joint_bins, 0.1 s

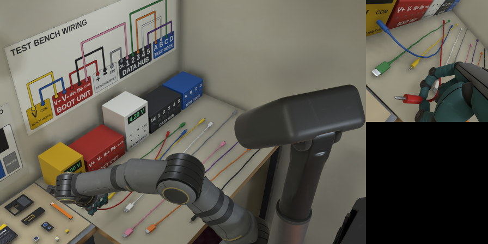R joints -38 32 -17 89 -26 70 121, 500 93 60, 7 6 -100, 7 -100 -5, 0, tips 13 32 91, 21 43 91, 5 37 58. Torso joints 502. Base. Camera -170 587 995, 47 -64 -61, -80 -60 2

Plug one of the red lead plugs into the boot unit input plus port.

128 128 128 128 128 128 130 0 128 127 129 128 129 129 128 128 128 128 128 128 128
